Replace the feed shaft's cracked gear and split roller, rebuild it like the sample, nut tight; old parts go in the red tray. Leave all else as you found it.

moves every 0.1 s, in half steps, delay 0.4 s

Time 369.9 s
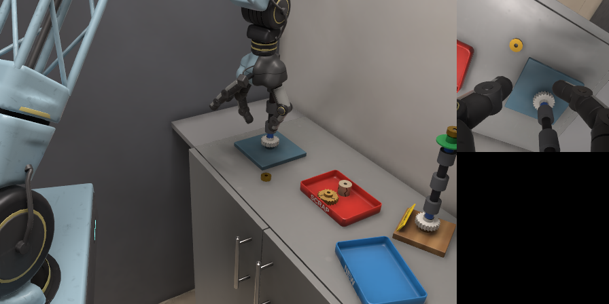C532 R525639510500600500416500554047t500463676i530624657m500534678r470625657e464504437

R499528498502496499500
hold
hold
hold
hold
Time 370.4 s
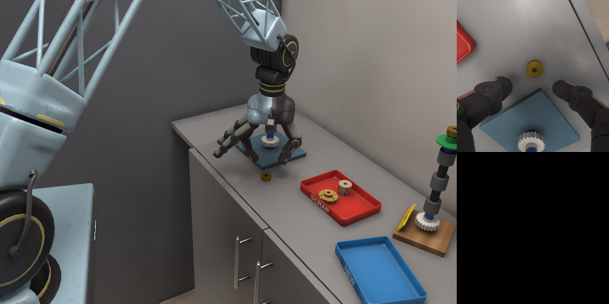C532 R529659503500600500401500515047t500463676i530624657m500534678r470624657e475510438

R499522498t500504500m500496500e502512512
R497544497t500505500m500494500e507522520
R496556498t500505500e512528524
R499548498t500505500m500494500e513526518
R499528498t500505500m500494500e509516511
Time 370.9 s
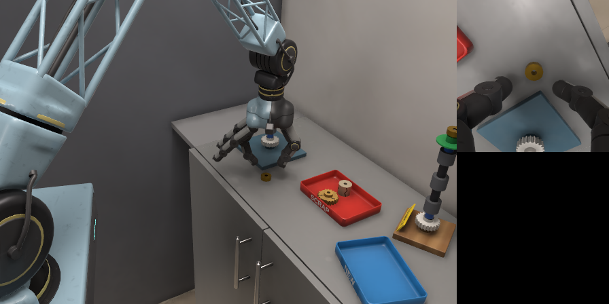C532 R529661503500600500401500514047t500463676i530624657m500534678r470625657e476511438

Rt500505500m500494500e504508505
Rt500505500m500494500
Rt500505500m500494500
Rt500505500m500494500
Rt500505500m500498500
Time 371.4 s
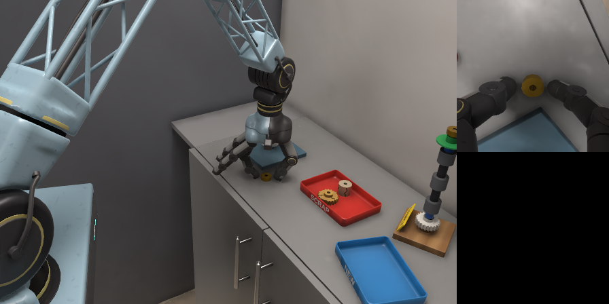C532 R528671502500600500401500515035t500469676i530624657m500527678r470625657e478516443

Rt500502499m500495498r500499501
Rt500505498i500494505m500491496r500494505
Rt500506497i500493506m500488495r500493506
Ri500492506r500493506
Rt500507498i500492506r500492506
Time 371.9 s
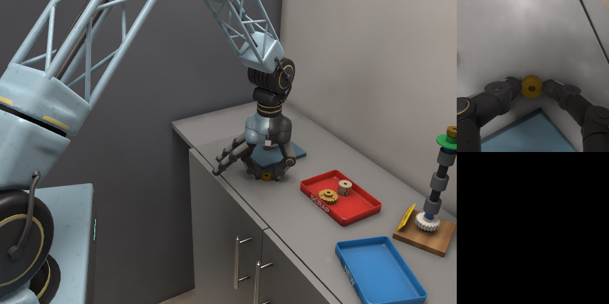C532 R528671503500600500401500515023t500475676i530624657m500521679r470624657e478516443

R500486500i500492506r500492506
R500464500i500492505r500492506
R500432503500502500500i500492505r500492505
R496406508498506501500i500492505r500492505
R494388521500510500500i500492505e461454473
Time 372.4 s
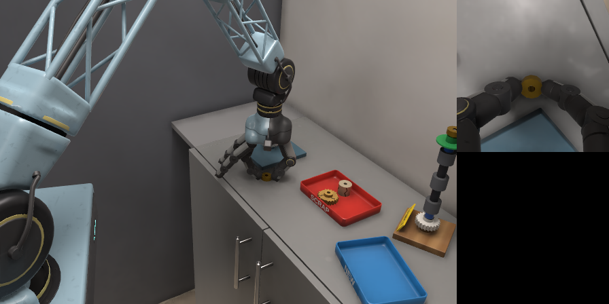C532 R528671503500600500401500515021t500475676i530616664m500519678r470617664e478516443

R490384529500514500500i500492505r500494504e458458478
R490384535i500492504r500495503e460464481
R491386536498502501500e470472481
R493386538498492501500i500496502m500490497r500499500e476476481
R493388538498484501500e482480481
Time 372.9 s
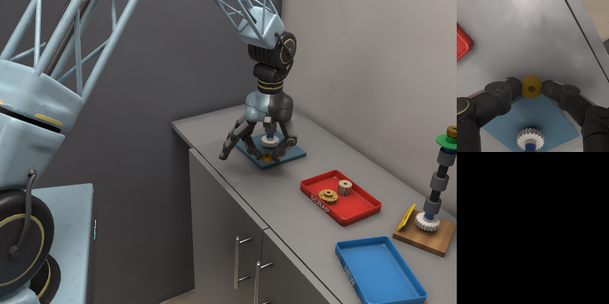C532 R528654504500600500402500518021t500475676i530604672m500520678r470605672e473508437

R494388542500476500500i500498501r500499500e487484485
R493392548500468500500r500497501e494490490
R494396558500458500500e501502502
R493408572500448500500r500496501e510516518
R500434584500442500500e521534534
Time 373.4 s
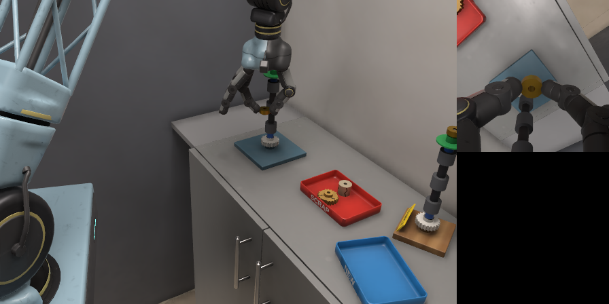C532 R526625514500600500401500517021t500475676i530596676m500520678r470600674e465500432

R515460589500440500500
R533488577500450500500
R545506551500470500500
R538512523
R521508506
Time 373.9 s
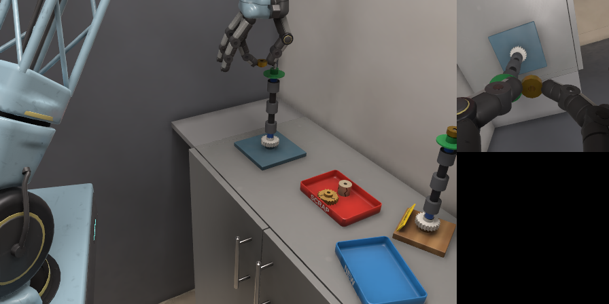C532 R524602527500600500401500484021t500475676i530595676m500520678r470596676e466502433

hold
hold
hold
hold
R500500497
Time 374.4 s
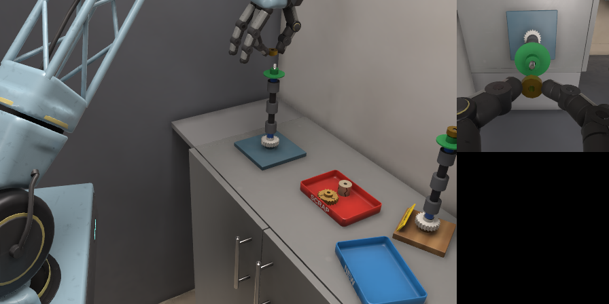C532 R532600541500600499410499457021t500475676i530595676m500520678r470595676e474513442

R503502495500498500500
R505506490
R505508490
R504508492
R504506492
R504506492
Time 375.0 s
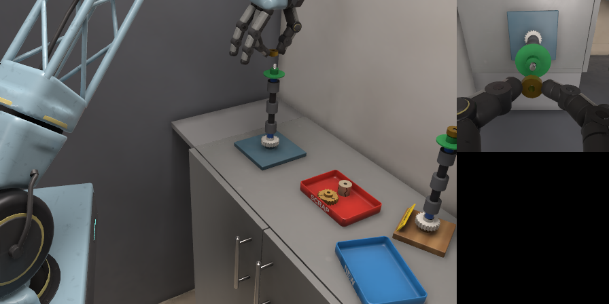C532 R532601540500600500410500456021t500475676i530595676m500520678r470595676e474513442

R504508492
R502510493
R502512496
R502510499
R500512500
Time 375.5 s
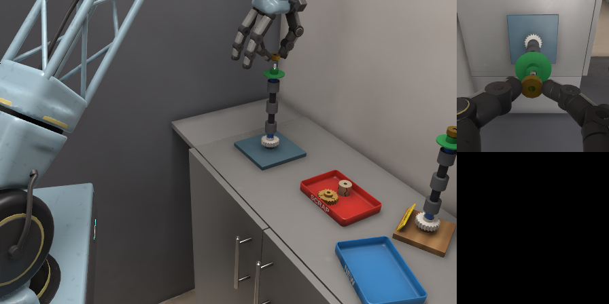C532 R533603538500600500410500456021t500475676i530595676m500520678r470595676e475512441

R500512500
R499512498
R500508500
R500498500
hold
